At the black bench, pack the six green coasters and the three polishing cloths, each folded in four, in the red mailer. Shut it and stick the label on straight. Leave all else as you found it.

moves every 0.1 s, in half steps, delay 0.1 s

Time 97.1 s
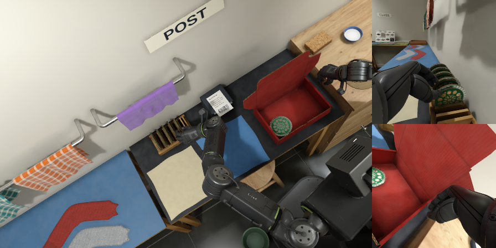C567 R584837414500600501425499566004t513531605i518547605m503548606r489548602l477550592e676790380 L429847372444569546574518564016t513474604i518446605m503446605r489445602l476443592e475787302

hold
hold
hold
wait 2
L500502497
hold
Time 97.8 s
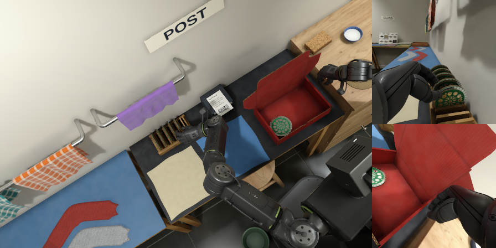C567 R584837414500600501425499566004t513531605i518547605m503548606r489548602l477550592e676789380 L429847372441568545573520566018t512476604i518445606m504445606r489445602l476443592e476786303

hold
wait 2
L498502499
L499508502
L499512502
L499512502
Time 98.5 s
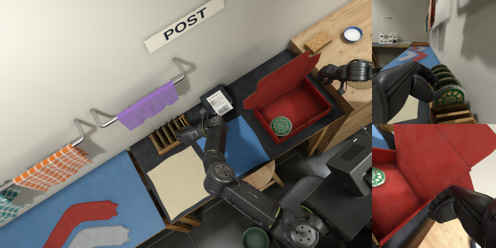C567 R584837414500600501425499566004t513531605i518547605m503548606r489548602l477550592e676789380 L428847372441568545573520566018t512476604i518445606m504445606r489445602l476443592e476787304

L499512502
L497512503
L499512504
L498510506
L496510505
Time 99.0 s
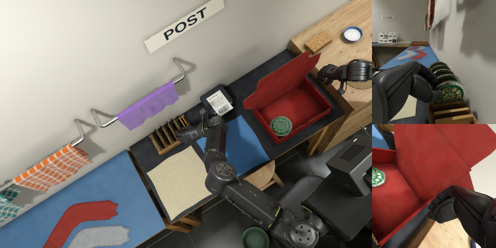C567 R584837414500600501425499566004t513531605i518547605m503548606r489548602l477550592e676789380 L428850374441568545573520566018t512476604i518445606m504445606r489445602l476443592e477789305

L496510505
L495510503
L495508506
L495508506
L498506506
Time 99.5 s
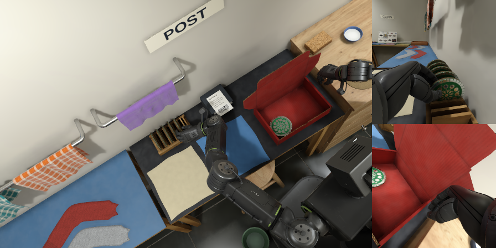C567 R584837414500600501425499566004t513531605i518547605m503548606r489548602l477550592e676789380 L427853375441568544573520566018t512476604i518445606m504445606r489445602l476443592e479792307

hold
hold
hold
L498498496t500497501i500505500m500504500r500503500l500503500
L497498495t500498500i500503500m500501500r500507500l500507500
Lt501491498i500506498m500503499r500507500l500507500
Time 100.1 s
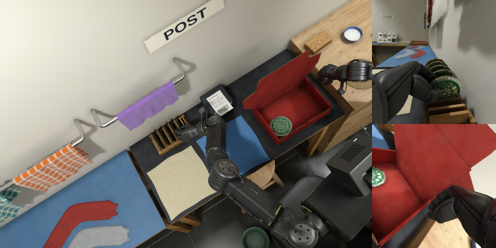C567 R584837414500600501425499566004t513531605i518547605m503548606r489548602l477550592e676789380 L427854376441568545573520566016t512475604i518446606m504446606r489446602l476444592e480793308

Lt500495500i500505500m500505500r500502500l501503500
Li500504500r500505500l501505500
Lt500498501i500504500m500505500l500505500
Lt500501500i500505500m500506500r500505500l500505500
Li500501500r501500500l500503500
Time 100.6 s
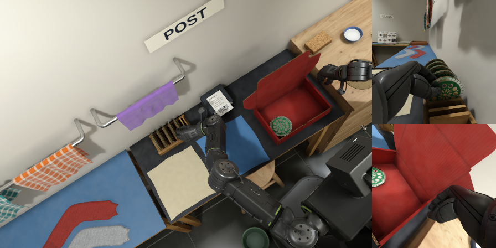C567 R584837414500600501425499566004t513531605i518547605m503548606r489548602l477550592e676789380 L426854376441568545573520566005t513470605i518453605m504453606r489454602l477453592e479793308

Lt500492498i499502499m500500499r501502499l500503500
Lt501483494i499504497m500500498
Lt502479492i499509496m500502497
Lm500505498r500503499
L500498497t502483494i500510496m500505498r500504498
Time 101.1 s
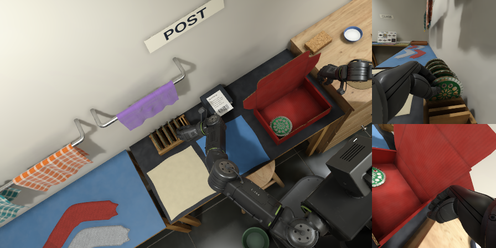C567 R584837414500600501425500566004t513531605i518547605m503548606r489548602l477550592e676789380 L426854376442568545573520566002t513468604i517454605m504453605r489454602l477457592e479793308

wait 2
L500488497
L500476497
L500460497
L500450497
L500444497
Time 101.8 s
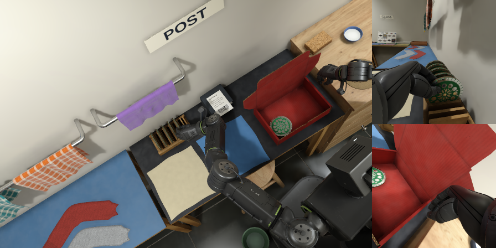C567 R584837414500600501425500566004t513531605i518547605m503548606r489548602l477550592e676789380 L426851376442568545573520566001t513468605i518454605m503454605r489454602l477457592e479791307

L504448495501500498500
L518452489506494490500
L537456482511488481500e498444487
L569460470515484473500e508416491
L593464456516480472500t500483493r501501500e518398492
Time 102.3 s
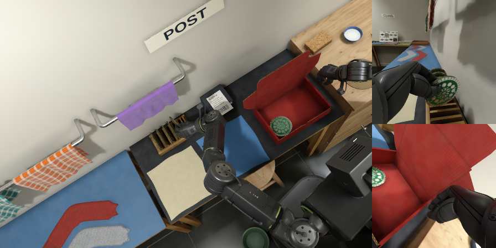C567 R584837414500600501425500566004t513531605i518547605m503548606r489548602l477550592e676789380 L429840375444569545572514568001t513468605i518454605m503455605r489456601l477457592e477782304

L611472451518480470500e523400488
L617480451518478470500e525414490
L615488456515480471500e531424495
L609494462515480471500e534434500
L608498467514482472500e533444502
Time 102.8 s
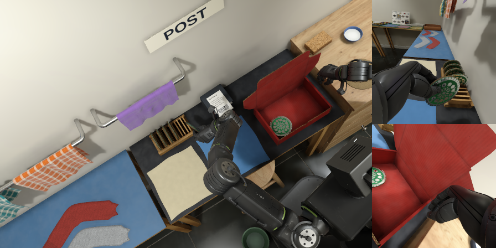C567 R585837414500600501425500566004t513531605i518547605m503548606r489548602l477550592e676789380 L451834366452574548562490578001t513467605i518454605m503455605r490455602l477457592e481762301

L610500468514482472500e524458497
L613500471514482472500
L614500472515482473500
L613500476516482472500
L611500482516482472500
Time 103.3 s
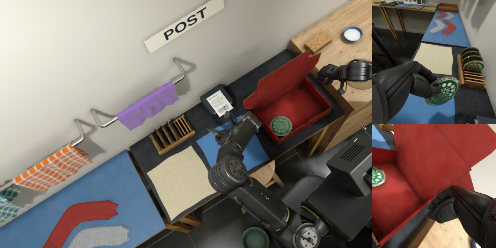C567 R584837414500600501425500566004t513531605i518547605m503548606r489548602l477550592e675789380 L475834360460577550548470583001t513467605i518454605m503455605r490455602l477457592e486753300

L607500492516482472500e524482512
L602500504515484473500e533480520
L599500517515484473500e533488526
L596500530515484473500e522504530
L598504543515484473500e523516538
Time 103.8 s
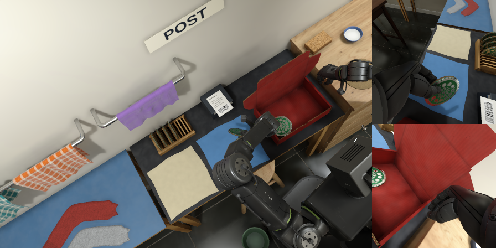C567 R585837414500600501425500566004t513531605i518547605m503548606r489548602l477550592e675789380 L498835359469577555530453583001t513467605i518454605m503455605r490455602l477457592e491749302

L601510551515484473500e529524549
L609518557515484473500e537530556
L611520562515484473500e530546557
L608526559517484475500e512572556
L598528555517484475500e499592550
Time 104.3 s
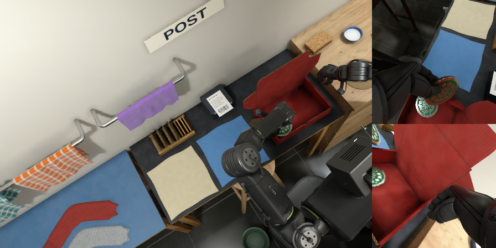C567 R584837414500600501425500566004t513531605i518547605m503548606r489548602l477550592e675789380 L521837370476577560510441580001t513467605i518454605m503455605r490455602l477457592e497754312

L577532543517484475500e489596538
L558536534515486476500e486588525
L535546527514488481500e483590517
L517558523510492485500e484594512
L503566521508494491500e485598508
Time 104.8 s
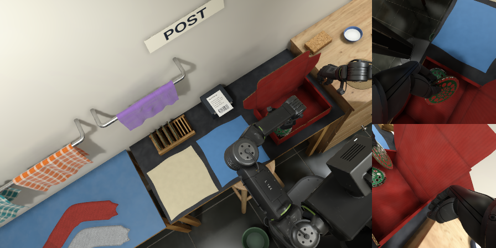C567 R584837414500600501425500566004t513531605i518547605m503548606r489548602l477550592e675789380 L537844380482574565490433573001t513467605i518454605m503455605r490455602l477457592e496773320

L497566519507496492500e489590504
L497556516e495576503
L498544511504498495500e499558502
L498524506e498532499
Re499502502 L500512500e501520498
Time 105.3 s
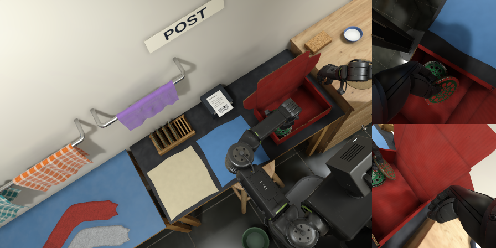C567 R584837414500600501425499566004t513531605i518547605m503548606r489548602l477550592e675790380 L537857385484572567484431571001t513467605i518454605m503454605r490455602l477457592e494790322

Le500508500
hold
hold
hold
hold
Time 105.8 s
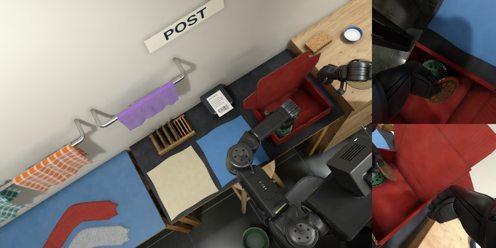C567 R584837414500600501425499566004t513531605i518547605m503548606r489548602l477550592e675790380 L537858385484572567484431570001t513467605i518454605m503454605r490455602l477457592e494793321

L498498499504500501500
L497498500507498504500e500508500
L497498503510498506500t499483493
L496500505513496509500
L496502505516496509500
L496504505516496509500e500510500
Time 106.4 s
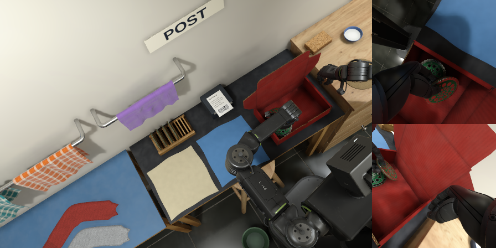C567 R584837414500600501425500566004t513531605i518547605m503548606r489548602l477550592e675790380 L536858386481568571485427566001t513467605i518454605m503454605r490455602l477457592e494793321

Re499498502 L495508506516498509500
L493512505516498509500e500520497
Re500492503 L495512503515498507500e502510501
L497510500510498506500e503514500
Re500508500 L498506499e503506503
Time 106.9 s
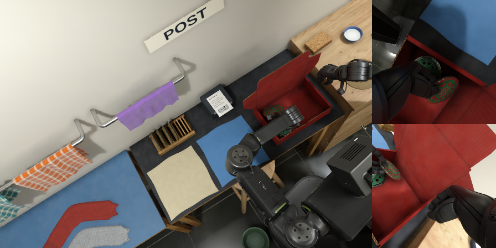C567 R584837414500600501425499566004t513531605i518547605m503548606r489548602l477550592e675789380 L535860388475558578488419557001t512467605i518454605m503454605r490455602l477457592e493795321

hold
hold
hold
hold
hold
hold
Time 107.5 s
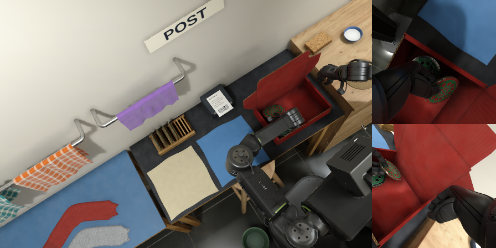C567 R584837414500600501425499566004t513531605i518547605m503548606r489548602l477550592e675790380 L535861388474556579490417555001t512467605i518454605m503454605r490455602l477457592e494796321

Lt500491497i499505498m500502499r500501500
Lt500499500i500501500m500501500r500501500
Lt500501500i500499500m500499500r500499500l500499500
Lt500501500i500498500m500498500r500498500l500498500
Lt500501500i500498500m500497500r500497500l500497500
Lt500502500i500497500m500497500r500497500l500496500
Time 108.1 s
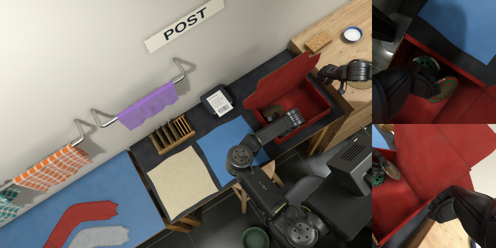C567 R584837414500600501425499566004t513531605i518547605m503548606r489548602l477550592e675790380 L535861388474556579490417555005t513470605i518451606m503452605r490454602l477456592e494796321

Lt500505500i500496500m500496500r500494500l500494500
Ll500492500
Lm500498500
Lm500499500l500495500
hold
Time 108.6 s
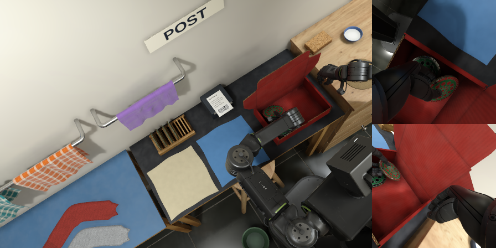C567 R584837414500600501425499566004t513531605i518547605m503548606r489548602l477550592e675790380 L535861388474556579490417555014t512474605i518447606m503448605r490447602l477447592e494796321

Ll500499500
Lt500503500i500496500m500497500r500496500l500496500
hold
hold
Lm500499500
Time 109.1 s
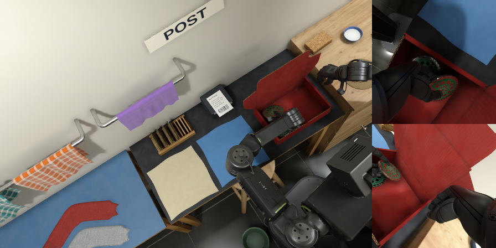C567 R584837414500600501425499566004t513531605i518547605m503548606r489548602l477550592e675790380 L535861388474556579490417555020t512477605i518443606m503444606r490444602l477442592e494796321

hold
hold
L505492488e500490500
Re499500502 L508480472e496468499
L510476467e494460500
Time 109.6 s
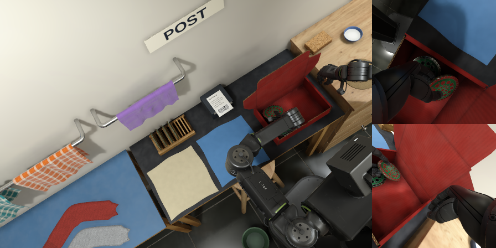C567 R584837414500600500425500566004t513531605i518547605m503548606r489548602l477550592e675789380 L535860388474556579490417555021t512477605i518443606m503444606r490443602l477441592e494796321

L507484474e497472500
Le500486500
Li500501500
hold
hold
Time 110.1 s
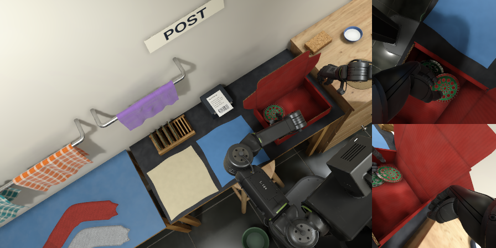C567 R584837414500600501425500566004t513531605i518547605m503548606r489548602l477550592e675789380 L536858384474555579490417555021t512477605i518443606m503444606r490443602l477441592e493790321

hold
hold
L502484491499500502500
L503466484496502505500m500501500r500501500l500501500e506464502
L505444476493504508500e507446501
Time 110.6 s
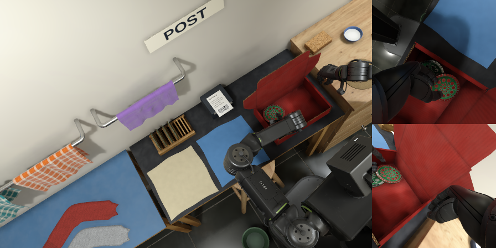C567 R584837414500600501425500566004t513531605i518547605m503548606r489548602l477550592e675789380 L536857384474556579490417555021t512477605i518444606m503444606r490443602l477442592e493790321

L504434471492506509500t500499500i500501500e507438498
L501432472490508512500e508436497
L490438472488508514500e512426495
L471448469484510518500e515414489
L451458465482512521500e516404479
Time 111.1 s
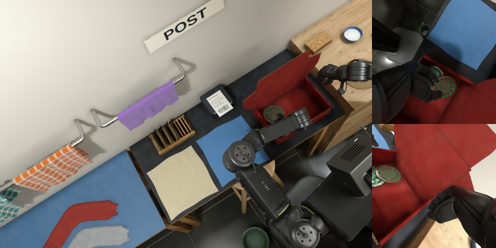C567 R584837414500600501425500566004t513531605i518547605m503548606r489548602l477550592e675790380 L536844378473559576500421561019t513476605i518445606m503445606r490444602l477442592e494777320

L426464457479514524500e513398466
L406466450478514526500e502408454
L391470443478514526500e482430445
L384474439478514526500e467454440
L382480440478512526500e463470442
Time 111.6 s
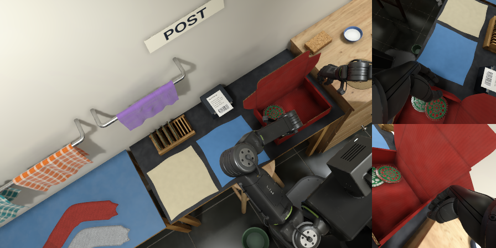C567 R585837414500600501425499566004t513531605i518547605m503548606r489548602l477550592e675790380 L518837368470564570520432571019t513476605i518445606m503445606r490444602l477442592e494757312

L386486446478512526500e466478447
L390492453478512526500
L394496461478514526500
L391500469478514526500e491484474
L388502477479514524500e502480483
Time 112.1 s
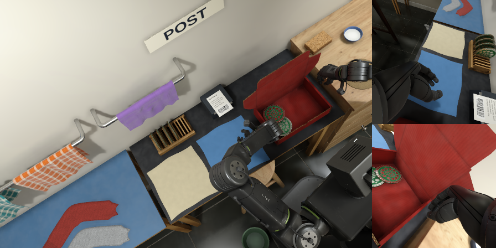C567 R584837414500600501425499566004t513531605i518547605m503548606r489548602l477550592e675790380 L494835358464569563539450577019t513476605i518445606m503445606r490444602l477442592e487752300

L381504484481514525500e502486489
L379506490481514525500
L375508495481514525500
L375510498478512526500
L377512505478512526500
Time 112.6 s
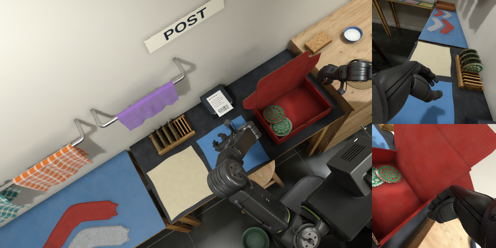C567 R585837414500600501425499566004t513531605i518547605m503548606r489548602l477550592e675790380 L471836356459571557553468578019t513476605i518445606m503445606r490444602l477442592e486750297

L382512508481514525500
L388514514481514525500e478546510
L392512515481514525500m500501500l500501500e474556509
L401516517481514525500e474562512
L411516521481514525500e481562516
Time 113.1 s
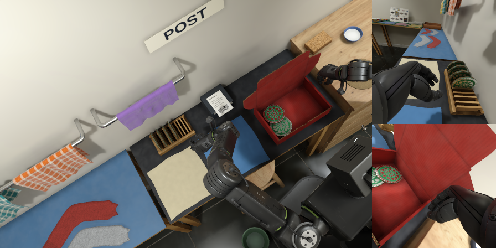C567 R584837414500600501425499566004t513531605i518547605m503548606r489548602l477550592e676790380 L443839359451571550566493575019t512476605i518445606m503445606r490444602l477443592e482758299

L422522525482514524500e487564521
L431528528484512521500i500501500r500501500e493566526
L443534530487510518500e498568530
L451536526488510516500e497568524
L463530521491508513500e497562519
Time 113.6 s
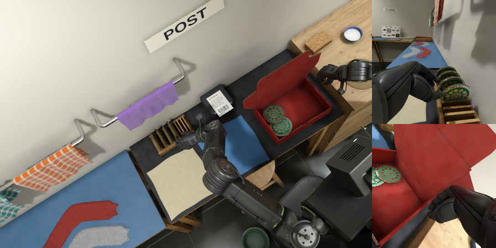C567 R584837414500600501425499566004t513531605i518547605m503548606r489548602l477550592e676790380 L427845366444569546572512569018t512476605i518446606m503445605r490445602l477443592e479772303

L471522515494506510500e497552513
L483512507
L493506502
hold
hold
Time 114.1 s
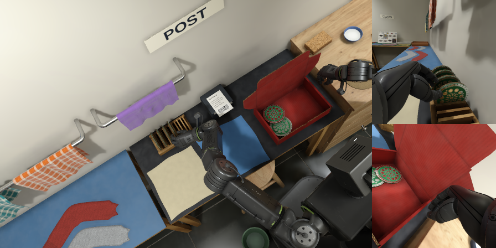C567 R584837414500600501425499566004t513531605i518547605m503548606r489548602l477550592e676789380 L423849368442568545573519566018t512476605i518446606m503445605r490445602l477443592e478780305

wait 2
L497502500
L495504503
L492506506e500520503
L493506508e499524502
L493508508e499526502
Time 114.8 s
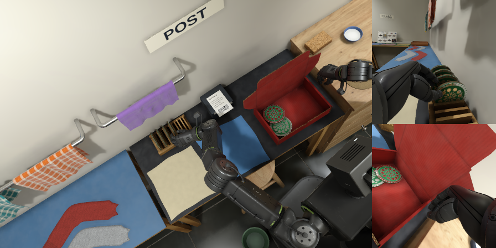C567 R584837414500600501425499566004t513531605i518547605m503548606r489548602l477550592e676789380 L422850370442568545573519566018t512476605i518446606m503445605r490445602l477443592e479782306

L493506508e500524503
L495508506e502522504
L495508506e503520505
L495508506e502524507
L495508506e502524504
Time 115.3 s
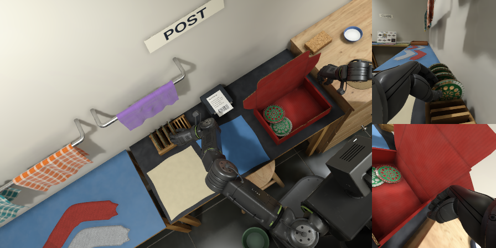C567 R584837414500600501425499566004t513531605i518547605m503548606r489548602l477550592e676790380 L420852372442568545573519566018t512476605i518446606m503445605r490445602l477443592e478787306

L495508506e502524504
L495510503e503524508
L496508505e505520507
hold
hold
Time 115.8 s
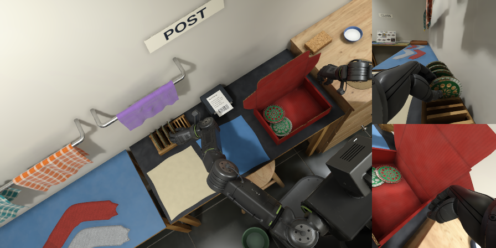C567 R584837414500600501425499566004t513531605i518547605m503548606r489548602l477550592e676789380 L419854374442568545573519566018t512476605i518446606m503445605r490445602l477443592e479791307

L500498497
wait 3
L498498496t500495500i500504500m500504500r500504500l500503500
Lt500495498i499503499m500502499r500507500l500507500e498506496
Lt501489497i499506498m500503499r500507500l500507500
Lt500495500i500505500m500505500r500503500l500503500
